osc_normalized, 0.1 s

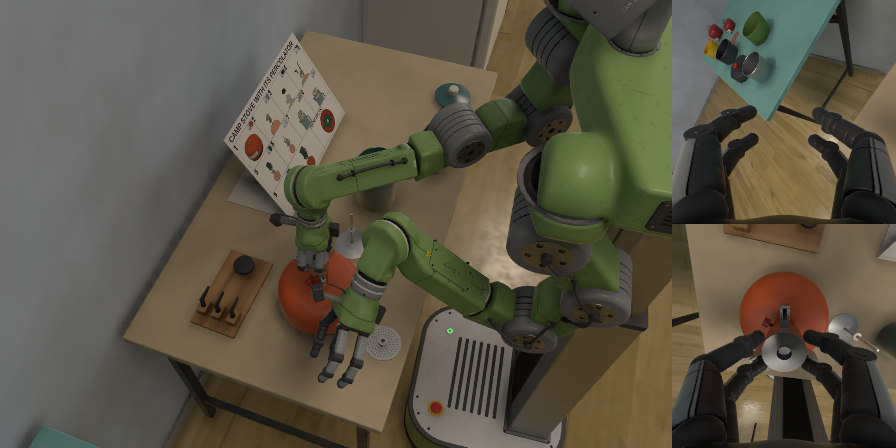R 483 92 219, 0 0 -100, 8 -100 0, 42, tips 19 -29 145, 18 30 146, -18 28 146, -18 -28 146. L 375 367 338, 26 70 -67, 42 -70 -57, 61, tips 18 39 147, 18 -39 147, -18 -39 147, -18 39 147. Base. Camera 228 751 1382, 17 -54 -83, -97 -26 -3

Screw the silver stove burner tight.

[0.001, 0.000, 0.008, -0.004, -0.005, 0.248, 0.33, 0.000, 0.000, 0.000, 0.000, 0.000, 0.000, 0.000, 0.000, 0.000, 0.000, 0.007, 0.000, 0.000, 0.000, 0.000, 0.000, 0.000, 0.000, 0.02, 0.000, 0.000, 0.000, 0.000, 0.000, 0.000, 0.000, 0.000, 0.000, 0.000, 0.000, 0.000, 0.000, 0.000, 0.000]
